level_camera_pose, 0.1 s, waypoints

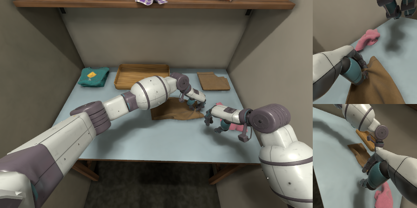R 272 592 345, -2 100 5, -55 -6 83, 26, tips 21 35 154, 30 81 155, 6 81 155. L 239 707 538, 4 100 0, -100 4 -8, 4, tips 23 -50 148, 30 -73 152, 6 -77 152. Base. Camera 1529, 0 78 63, 100 0 0
R568648336498600505445494583026t500500500i500500500m500500500 L560677384504600500400504492004t500500500i500500500m500500500 B500500500

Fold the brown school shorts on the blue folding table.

Ri500499500 L559677384503600500400503492000t501490498i500510498m500506500
